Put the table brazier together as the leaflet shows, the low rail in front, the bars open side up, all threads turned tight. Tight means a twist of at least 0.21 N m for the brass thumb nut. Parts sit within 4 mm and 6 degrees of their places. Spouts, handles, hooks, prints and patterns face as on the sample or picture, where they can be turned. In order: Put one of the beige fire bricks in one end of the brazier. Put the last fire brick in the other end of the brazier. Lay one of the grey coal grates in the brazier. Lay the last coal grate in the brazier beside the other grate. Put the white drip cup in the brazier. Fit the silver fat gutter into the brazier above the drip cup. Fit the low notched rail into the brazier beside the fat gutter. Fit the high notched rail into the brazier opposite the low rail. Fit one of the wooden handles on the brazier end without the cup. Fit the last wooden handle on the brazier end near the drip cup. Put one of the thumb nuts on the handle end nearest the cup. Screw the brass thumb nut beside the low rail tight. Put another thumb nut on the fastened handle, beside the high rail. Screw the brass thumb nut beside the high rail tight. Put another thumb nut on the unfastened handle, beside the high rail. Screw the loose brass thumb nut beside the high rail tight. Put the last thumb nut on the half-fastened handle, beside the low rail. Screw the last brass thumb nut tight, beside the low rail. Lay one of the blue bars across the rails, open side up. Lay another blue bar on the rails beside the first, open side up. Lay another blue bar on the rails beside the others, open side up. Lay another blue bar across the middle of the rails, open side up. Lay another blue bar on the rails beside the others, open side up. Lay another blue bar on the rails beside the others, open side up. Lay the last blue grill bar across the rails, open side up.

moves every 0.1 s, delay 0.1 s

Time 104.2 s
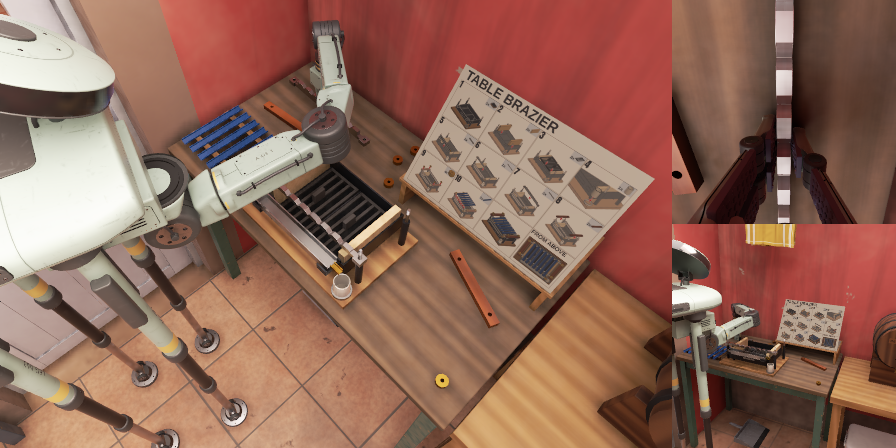C558 R495752513500600500577500563012e495687423

hold
hold
hold
hold
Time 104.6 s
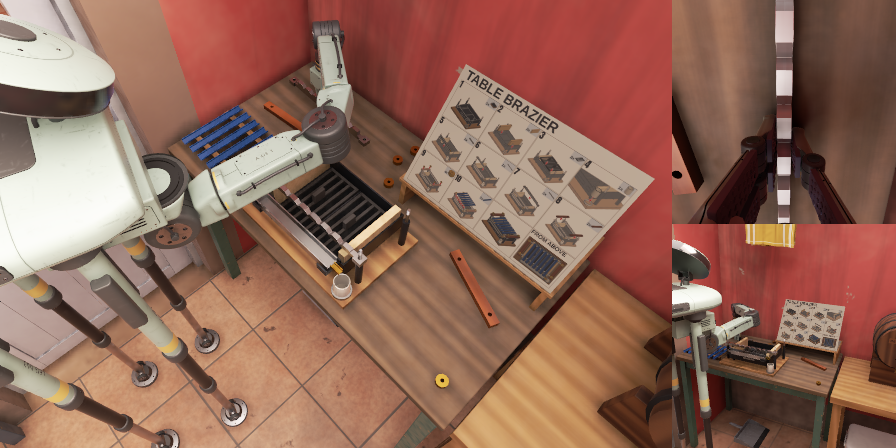C558 R495752513500600500577500563012e495687423

hold
R500490499e499491500
R501480497
R503470486
R505465472
R509465458500499500500e513479458
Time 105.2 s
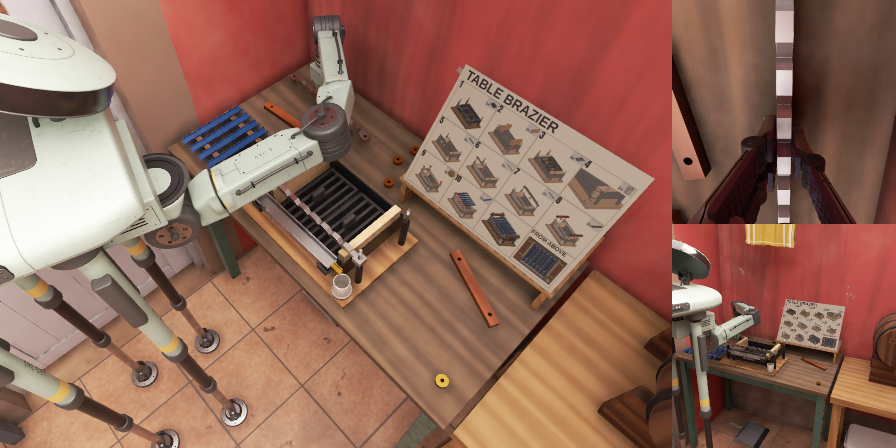C558 R496748512500600500577500563012e496683421

R511468450e513480451
R511472447e511482448
R511472445500499500500e508483447
R511471445e504483447
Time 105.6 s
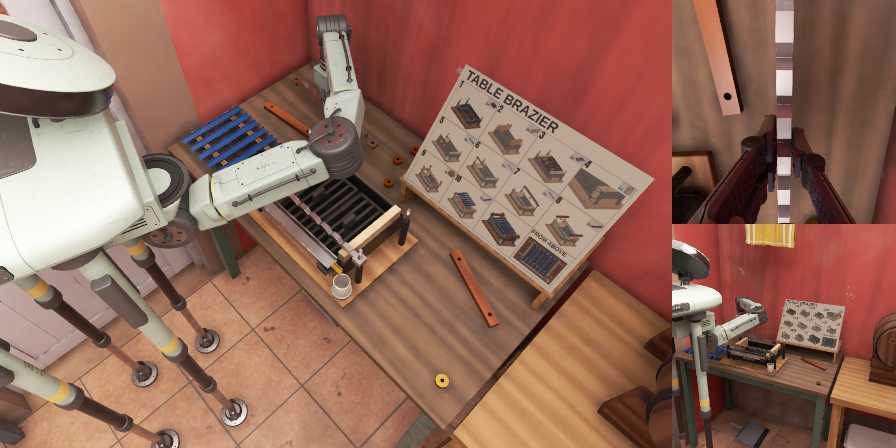C558 R500735492500600500577499564012e501676402

R511471446e501486449
R511471447499499501500e498487450
R511472447e495488451
R511471446e492488450
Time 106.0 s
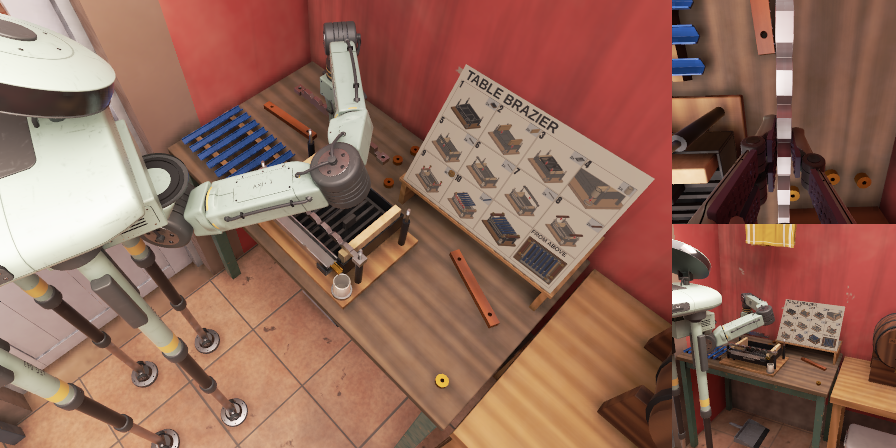C558 R504724471500600501576499565012e502670380

R510472447e489489452
R511472446499499500500e487491452
R511472445e485494453
R511474448500499500500e484496457
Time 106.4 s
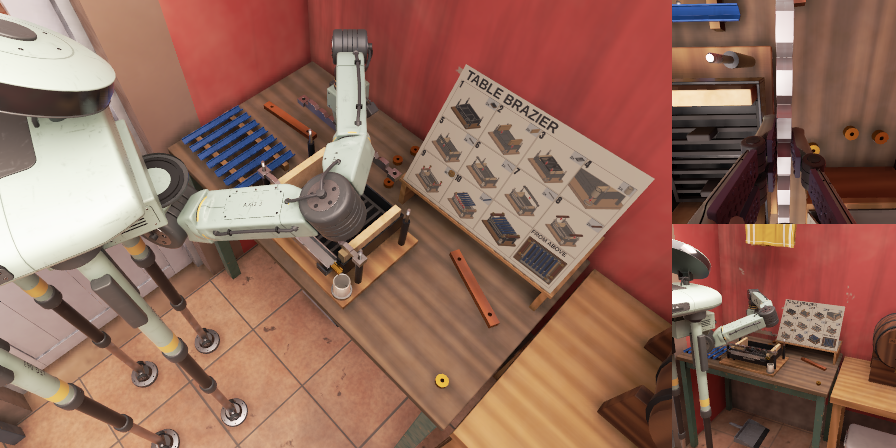C558 R508714449500600500575500566012e497666360

R510479452e484499461
R509487459e486501467
R506497470499500500500e490503477
R503506484e495505487
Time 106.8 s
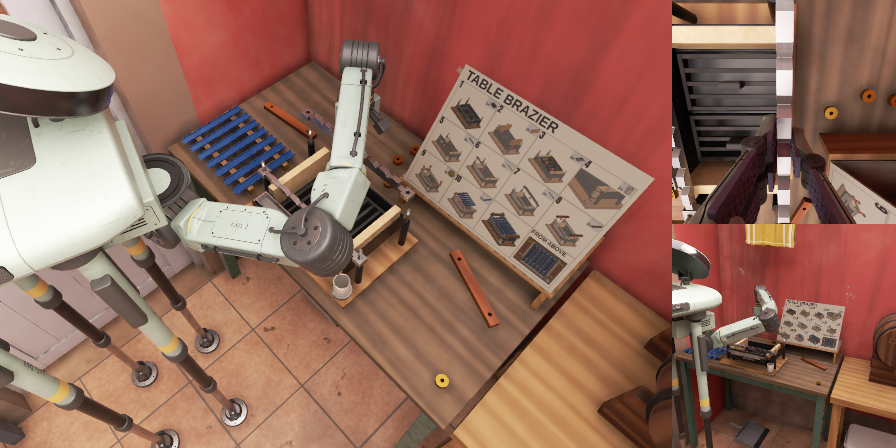C558 R512706429500600501574500567012e491666343

R501511494e499506493
R500507500e501504498
Re501501501
hold
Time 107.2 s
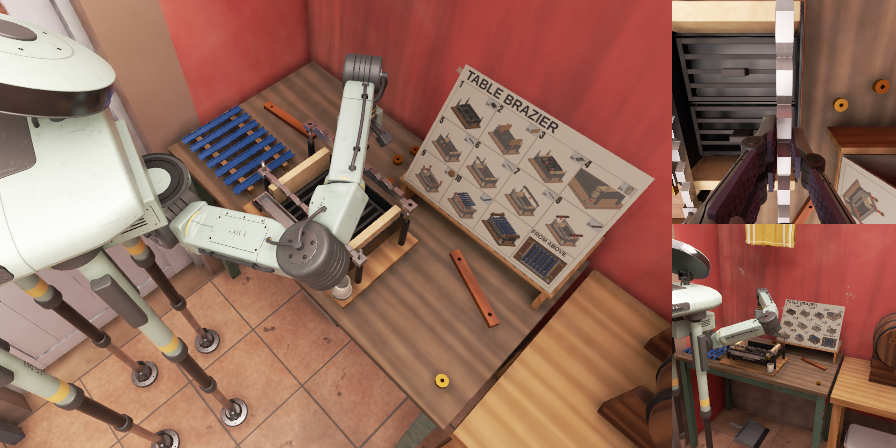C558 R513710425500600500574500567012e490668340

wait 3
R500498500
R500499500500499500500
R499500500
R499500500
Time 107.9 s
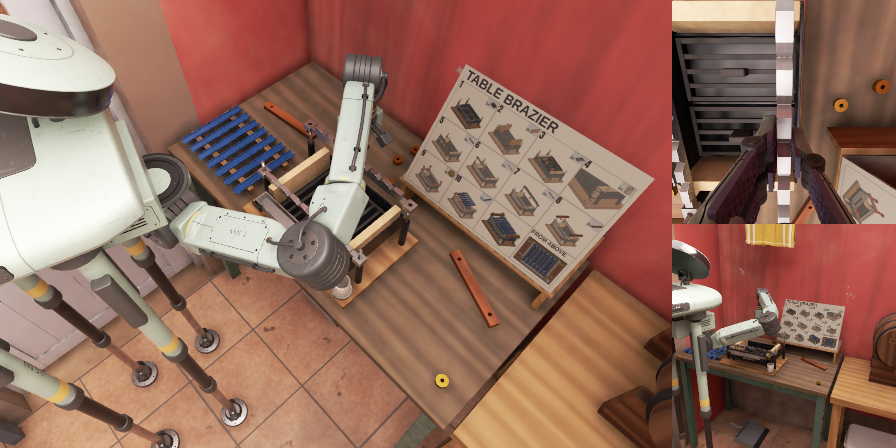C558 R513710425500600500574500567012e490669340

R500500500501501500500
R500501499
R500502499
R500503500
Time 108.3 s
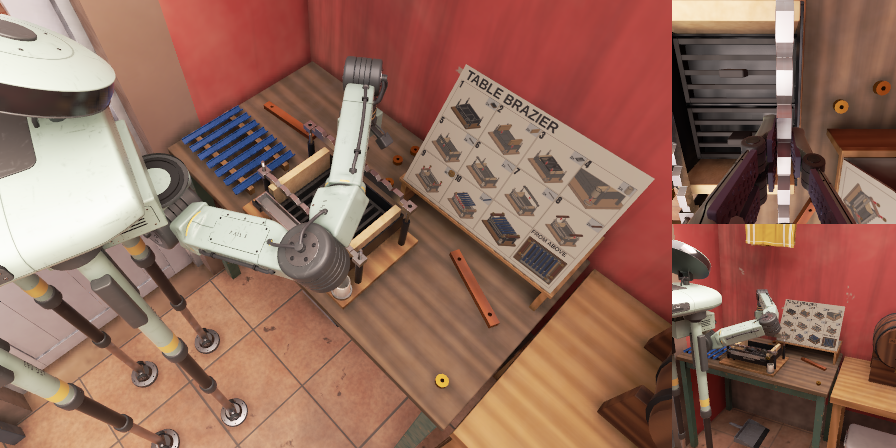C558 R513712425500600501574500567012e490670339

R500503500
R499503500e499498500
R499502500
R499502500
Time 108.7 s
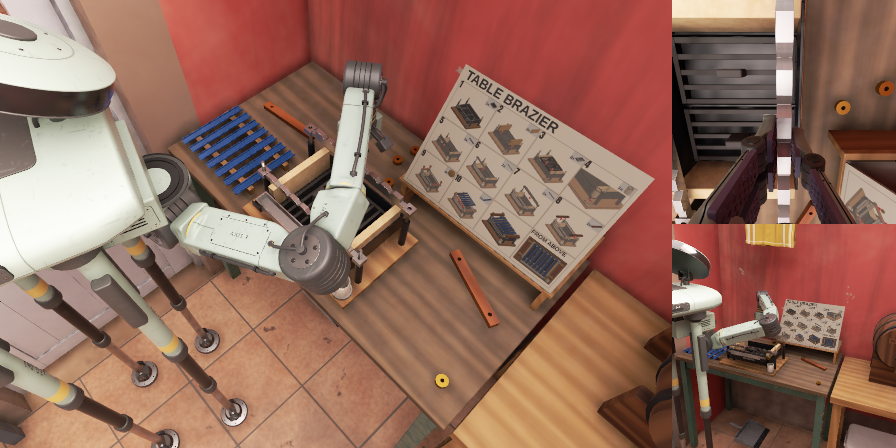C558 R513714425500600500574500567012e490671339

R500502500
R500503499
R500502499
hold
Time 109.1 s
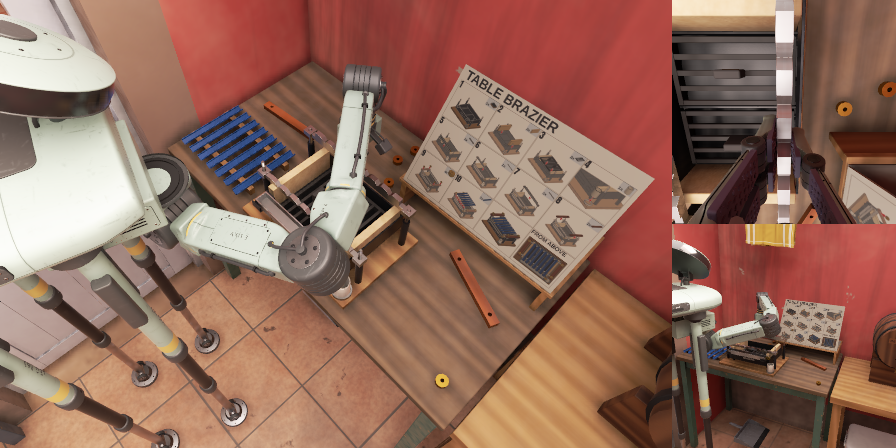C558 R513716425500600500574500567012e490671339

R500497500
hold
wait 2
R500507500
R499515500
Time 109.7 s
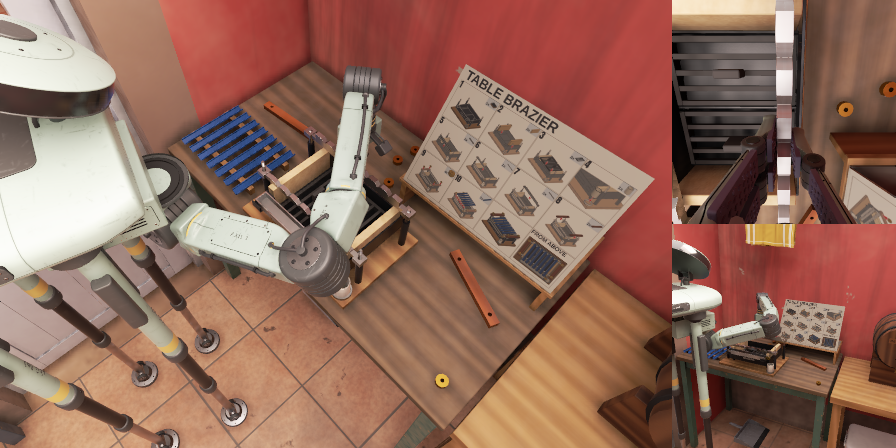C558 R513717425500600501574500567012e490672339

R499516500
R499510500
R500504500
hold
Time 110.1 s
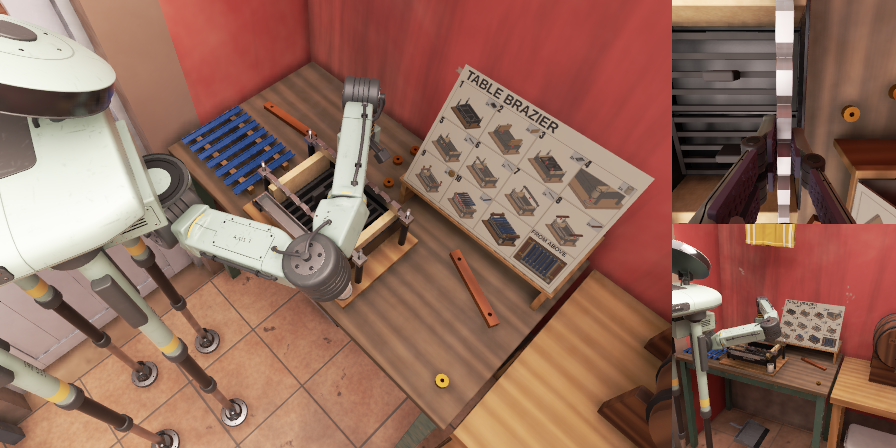C558 R512723425500600500574500567012e491675338

hold
R500500500500500500510
hold
hold
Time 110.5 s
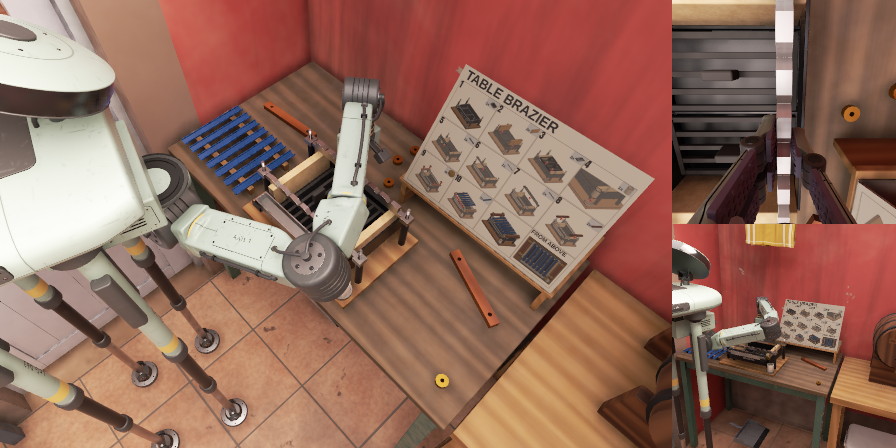C558 R513723425500600500574500567013e491675338

hold
R500493499e498493500
R500480499e497487502
R498469503500500500516e498484506
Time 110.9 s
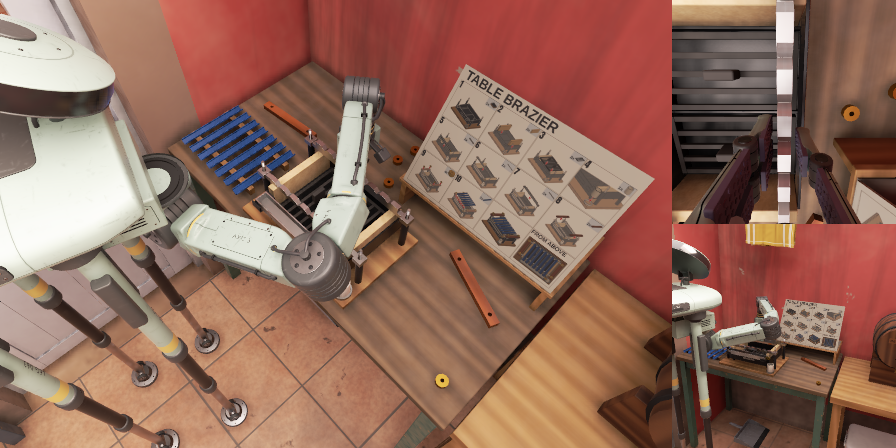C558 R513721425500600500574500567022e491674338

R494466509e500483512
R488472521500499500500e503482520
R479484535e508485530
R473494545500498500500e511487538
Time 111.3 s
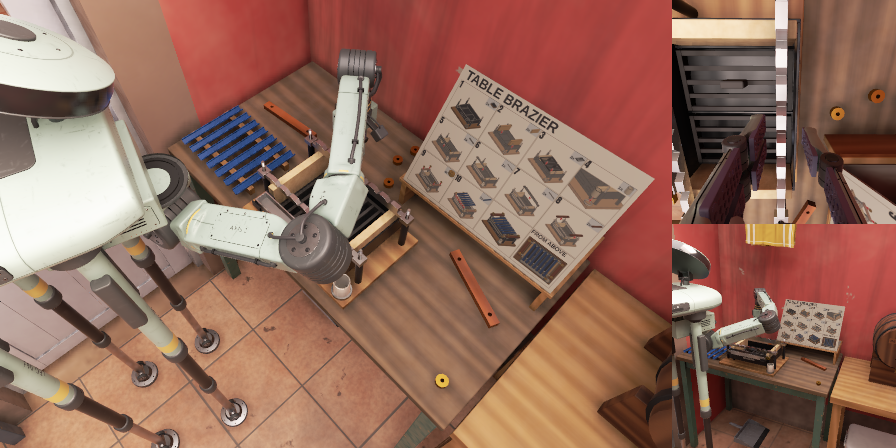C558 R510710429500600500574500567035e491667342

R470499550e512488544
R468500552500498500500e511490547
R468501552e509492550
R468501552501498500500e507495551
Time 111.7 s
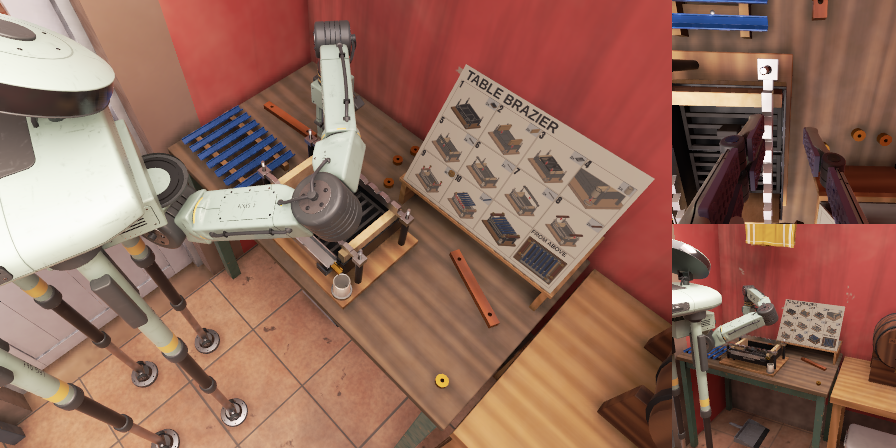C558 R499709448500600500572500569038e496662359

R470503551e509507553
R470510550501498500500e508513554
R472522547e505513550
R474530543e501511545
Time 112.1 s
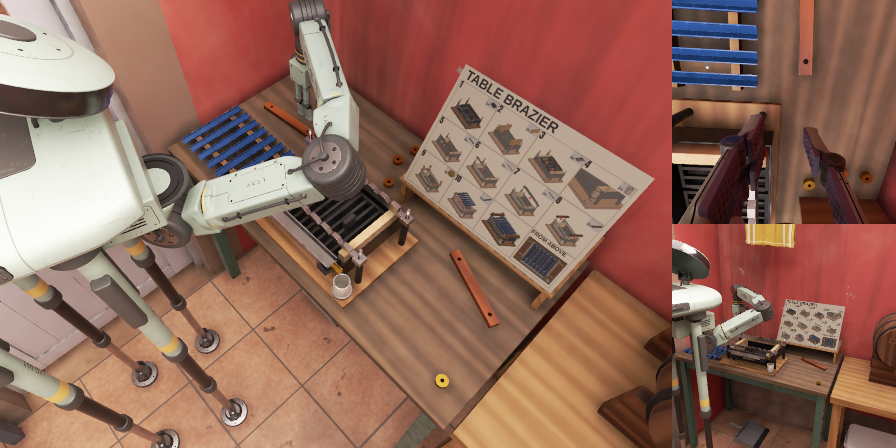C558 R485711472500600500570500571038e499664381

R474535541500499500500e500513543
R475538541501498500500e498516543
R476538541e496517542
R478537537501499500500e494517539
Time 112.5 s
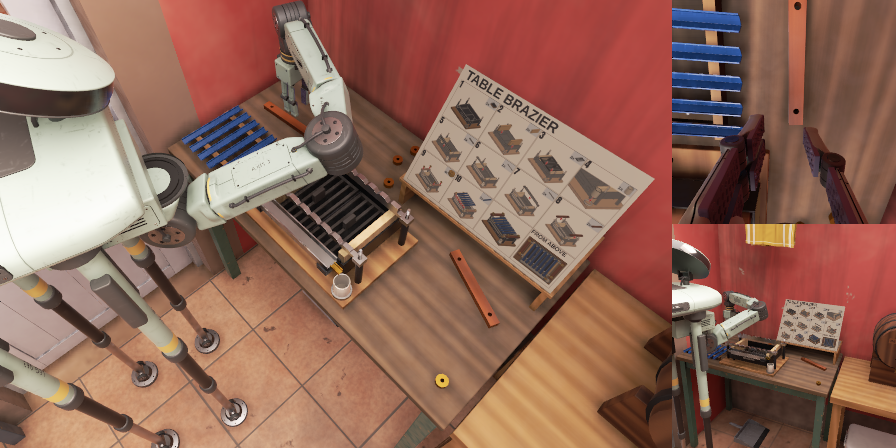C558 R475726489500600499569500572038e499669400

R480536534e493517536
R486531525501499500500e494514526
R492527514
R497518505
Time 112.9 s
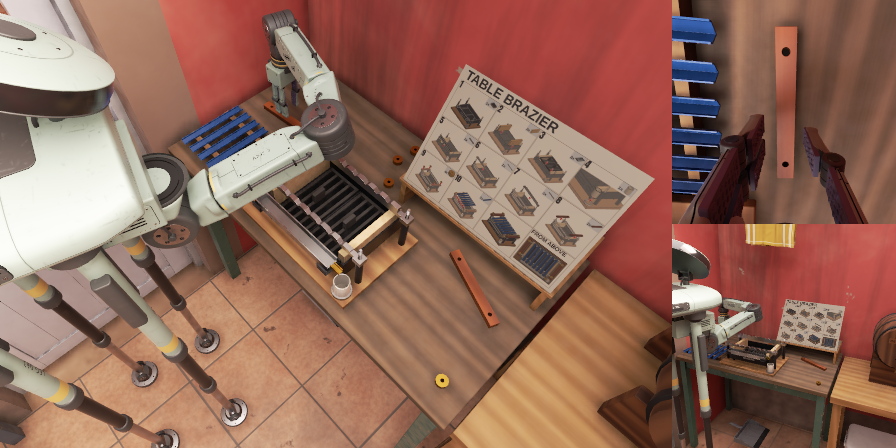C558 R468738501500600499568500573038e496675415

R500509501
hold
hold
hold
R500508499
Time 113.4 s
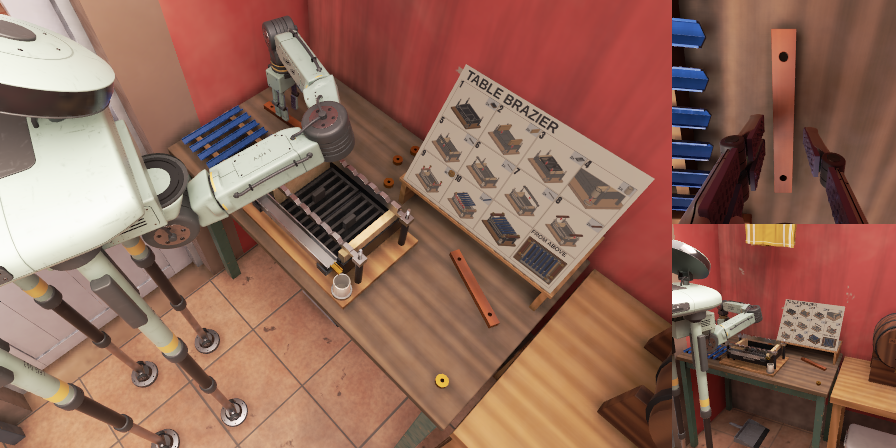C558 R467743502500600500568500573038e497678416

R500516499
R500520500
R501517500
R500513500
